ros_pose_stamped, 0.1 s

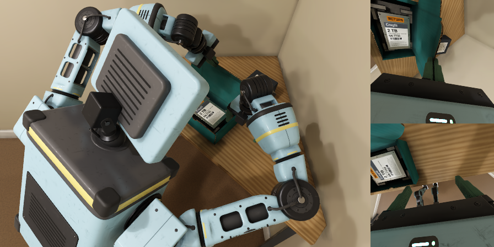R 513 -184 176, -1 1 -100, -1 -100 -1, 110. L 608 34 277, 51 -22 -83, 85 -2 52, 2. Base. Camera 26 -382 945, 40 39 -83, 69 -73 -1
right_pose: {position: {x: 0.5127, y: -0.1838, z: 0.1761}, orientation: {x: -1.000, y: 0.006, z: 0.004, w: 0.006}}
right_gripper: {position: 0.1100}
left_pose: {position: {x: 0.6080, y: 0.0342, z: 0.2770}, orientation: {x: 0.703, y: 0.650, z: 0.116, w: 0.264}}
left_gripper: {position: 0.0019}
base: {forward: 0.0000, left: 0.0000, turn_left: 0.000}

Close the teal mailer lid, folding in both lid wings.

right_pose: {position: {x: 0.5134, y: -0.1838, z: 0.1757}, orientation: {x: -1.000, y: 0.006, z: 0.005, w: 0.007}}
left_pose: {position: {x: 0.6119, y: 0.0345, z: 0.2673}, orientation: {x: 0.691, y: 0.625, z: 0.175, w: 0.317}}
left_gripper: {position: 0.0003}
base: {forward: -0.0001, left: -0.0002, turn_left: 0.000}
